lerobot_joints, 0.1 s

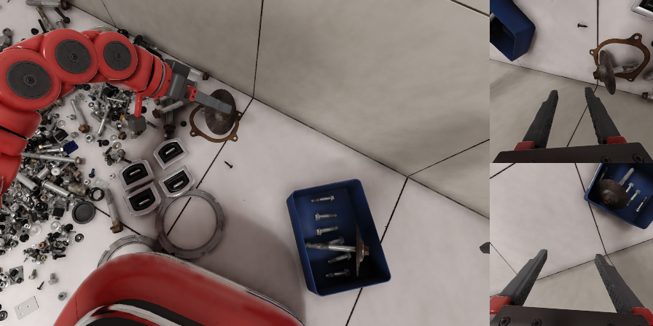R joints 24 7 32 30 72 -39 39, 448 -396 262, 8 -5 -100, 59 81 0, 80. L joints -10 3 27 20 88 -25 -9, 570 148 175, 32 -56 -77, 19 83 -53, 45. Torso joints 114. Camera 319 -5 728, 28 9 -96, 38 -92 2
{"right_j1.pos": 24.3, "right_j2.pos": 6.9, "right_j3.pos": 31.6, "right_j4.pos": 29.6, "right_j5.pos": 72.4, "right_j6.pos": -38.7, "right_j7.pos": 39.5, "right_grip.pos": 100, "left_j1.pos": -9.6, "left_j2.pos": 3.4, "left_j3.pos": 26.8, "left_j4.pos": 19.6, "left_j5.pos": 87.9, "left_j6.pos": -24.6, "left_j7.pos": -9.4, "left_grip.pos": 56, "t1.pos": 114.5}

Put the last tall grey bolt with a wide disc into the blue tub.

{"right_j1.pos": 24.3, "right_j2.pos": 6.9, "right_j3.pos": 31.6, "right_j4.pos": 29.6, "right_j5.pos": 72.4, "right_j6.pos": -38.7, "right_j7.pos": 39.5, "right_grip.pos": 100, "left_j1.pos": -6.3, "left_j2.pos": 3.4, "left_j3.pos": 26.1, "left_j4.pos": 17.6, "left_j5.pos": 88.7, "left_j6.pos": -23.8, "left_j7.pos": -13.5, "left_grip.pos": 56, "t1.pos": 114.5}
